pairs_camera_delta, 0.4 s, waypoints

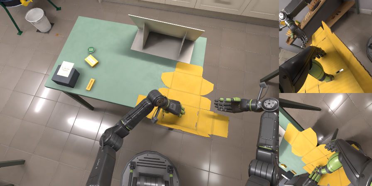R 443 43 846, -95 -11 28, 26 19 95, 75, tips 15 2 125, 21 92 125, 4 91 125, -12 92 122, -28 93 108. L 189 117 894, 8 28 96, -96 -24 14, 80, tips 15 1 124, 21 -94 125, 4 -95 125, -13 -95 122, -28 -95 107. Base. Camera 909, -4 -34 -94

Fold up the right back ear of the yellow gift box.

R: position x=-2 y=+8 z=+31 rotation rx=+0.0 ry=-0.1 rz=-0.2 grip=-1 thumb thumb_x=+0 thumb_y=+0 thumb_z=+0 middle middle_x=+0 middle_y=-1 middle_z=+0 ring ring_x=+0 ring_y=+0 ring_z=+0 little little_x=+0 little_y=+0 little_z=+0 | L: position x=+1 y=+5 z=+14 rotation rx=+0.0 ry=-0.2 rz=-0.5 grip=+1 thumb thumb_x=+0 thumb_y=+0 thumb_z=+0 index index_x=+0 index_y=+0 index_z=+0 middle middle_x=+0 middle_y=+0 middle_z=+0 ring ring_x=+0 ring_y=+0 ring_z=+0 little little_x=+0 little_y=+0 little_z=+0 | base forward=+0 left=+0 turn_left=+0.0
